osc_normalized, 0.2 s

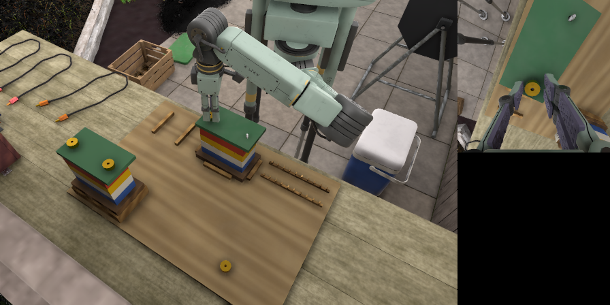R 470 -200 193, 0 0 -100, 99 10 0, 34. Base. Camera 1076 -22 824, -59 -13 -80, -21 98 0

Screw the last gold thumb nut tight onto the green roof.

[0.115, 0.076, 0.032, 0.000, -0.002, 0.479, 0.23, 0.000, 0.000, 0.000]
